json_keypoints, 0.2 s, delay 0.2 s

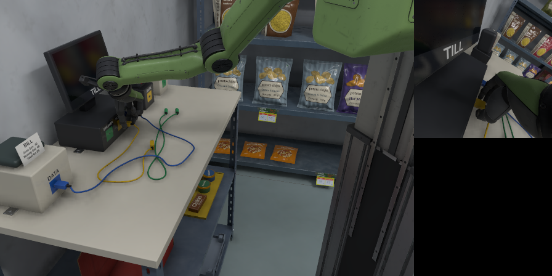R 394 -558 48, 7 -5 -100, -62 -78 -1, 22, tips 15 29 124, 23 66 126, 7 66 126, -10 40 66. Base. Camera 496 444 539, -30 -82 -49, -94 34 0
{"arm": {"points": [385.0, -551.8, 167.4, 406.7, -541.2, 47.9, 380.6, -574.2, 47.7], "thumb": [14.6, 28.5, 124.2], "index": [23.5, 65.7, 125.7], "middle": [6.6, 65.5, 125.8], "ring": [-10.2, 40.2, 65.9]}, "base": [0.0, 0.0, 0.000]}

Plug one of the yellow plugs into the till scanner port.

{"arm": {"points": [381.7, -548.2, 167.1, 403.3, -538.1, 47.6, 376.4, -571.0, 47.5], "thumb": [14.0, 28.4, 124.2], "index": [23.5, 65.6, 125.7], "middle": [6.4, 66.1, 125.1], "ring": [-10.2, 40.2, 66.0]}, "base": [-0.1, 0.0, 0.000]}
